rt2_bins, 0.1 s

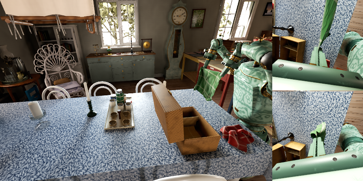R 438 -162 341, 28 7 -96, -78 -56 -27, 2. L 378 55 338, 35 -5 -93, -91 -25 -33, 2. Base. Camera 857 1073 683, 16 -88 -44, -99 -17 -3

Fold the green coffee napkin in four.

0 128 128 128 128 128 128 255 128 128 128 128 128 128 249 128 128 128
